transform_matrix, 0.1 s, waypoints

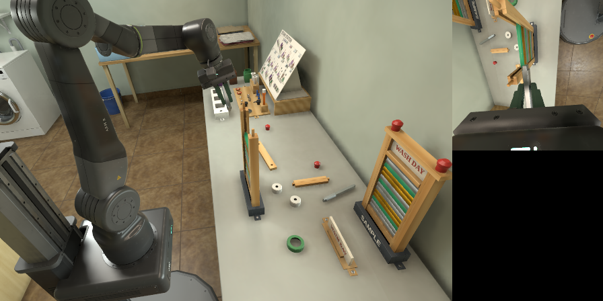R 415 311 402, 25 5 -97, -97 0 -25, 14. Base. Camera 357 -487 814, 4 78 -62, 99 -12 -9
matrix: 0.013 -0.969 0.247 0.415 -0.999 -0.001 0.047 0.311 -0.046 -0.248 -0.968 0.402; gripper: 0.014
base: 0.000 0.000 0.000

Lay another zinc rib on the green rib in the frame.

matrix: 0.033 -0.968 0.249 0.437 -0.999 -0.023 0.042 0.261 -0.035 -0.250 -0.968 0.432; gripper: 0.000
